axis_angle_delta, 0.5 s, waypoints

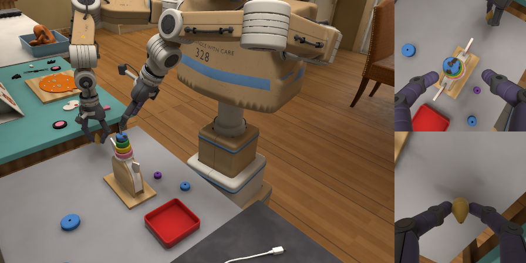R 404 -298 80, 0 0 -100, 42 -91 0, 18, tips 0 -17 146, 0 17 147. L 414 -77 262, 20 -45 -87, -91 -41 0, 56, tips 0 36 146, 0 -36 147. Base. Camera 858 548 704, -64 -54 -55, -65 76 1

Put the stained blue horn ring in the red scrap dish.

right gripper: 0.3; thumb: 0.0 0.5 -0.2; index: 0.0 -0.8 -0.2
left position: 2.4 -1.3 0.8; rotation: -0.04 0.03 -1.00 5.2; gripper: 5.6; thumb: 0.0 0.0 0.0; index: 0.0 0.0 0.0
base: 0.0 0.0 0.0
